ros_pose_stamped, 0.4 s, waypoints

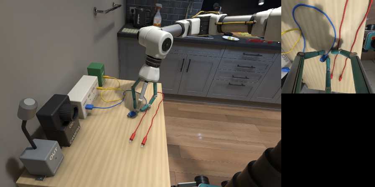R 536 -145 19, 17 20 -96, -82 57 -3, 23, tips 0 -18 199, 17 10 200, -15 9 199. Camera 481 338 445, 9 -81 -58, -99 -15 6
pose: {position: {x: 0.5355, y: -0.1451, z: 0.0188}, orientation: {x: -0.460, y: 0.878, z: 0.046, w: 0.124}}
gripper: {position: 0.0235}
thumb: {thumb_x: 0.0000, thumb_y: -0.0181, thumb_z: 0.1993}
index: {index_x: 0.0165, index_y: 0.0095, index_z: 0.1995}
middle: {middle_x: -0.0147, middle_y: 0.0089, middle_z: 0.1990}

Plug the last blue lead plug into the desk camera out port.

pose: {position: {x: 0.5347, y: -0.1463, z: 0.0313}, orientation: {x: -0.460, y: 0.878, z: 0.046, w: 0.124}}
gripper: {position: 0.0233}
thumb: {thumb_x: 0.0000, thumb_y: -0.0183, thumb_z: 0.1994}
index: {index_x: 0.0155, index_y: 0.0085, index_z: 0.1995}
middle: {middle_x: -0.0152, middle_y: 0.0091, middle_z: 0.1991}
